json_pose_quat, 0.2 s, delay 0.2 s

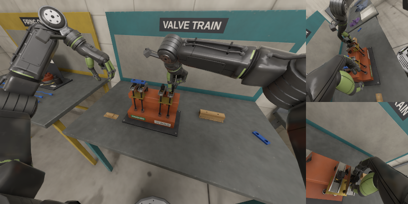R 557 13 261, 0 0 -100, 94 -35 0, 26, tips 15 26 125, 24 67 125, 6 67 125, -10 40 66, -22 39 59. L 470 316 324, 0 1 -100, -25 97 1, 28, tips 15 -25 124, 24 -68 125, 6 -69 125, -10 -40 66, -21 -39 59. Base. Camera 107 20 534, 75 15 -64, 20 -98 0
{"right": {"position": [0.557, 0.013, 0.261], "rotation": [0.000, 0.822, 0.569, -0.001], "gripper": 0.026, "thumb": [0.015, 0.026, 0.125], "index": [0.024, 0.067, 0.125], "middle": [0.006, 0.067, 0.125], "ring": [-0.010, 0.040, 0.066], "little": [-0.022, 0.039, 0.059]}, "left": {"position": [0.470, 0.316, 0.324], "rotation": [0.001, -0.127, 0.992, 0.004], "gripper": 0.028, "thumb": [0.015, -0.025, 0.124], "index": [0.024, -0.068, 0.125], "middle": [0.006, -0.069, 0.125], "ring": [-0.010, -0.040, 0.066], "little": [-0.021, -0.039, 0.059]}, "base": [0.000, 0.000, 0.000]}

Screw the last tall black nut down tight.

{"right": {"position": [0.558, 0.012, 0.264], "rotation": [-0.005, 0.562, 0.827, 0.001], "middle": [0.006, 0.068, 0.125], "ring": [-0.010, 0.040, 0.065], "little": [-0.021, 0.039, 0.059]}, "left": {"position": [0.470, 0.316, 0.323], "thumb": [0.014, -0.025, 0.125], "little": [-0.022, -0.039, 0.060]}}
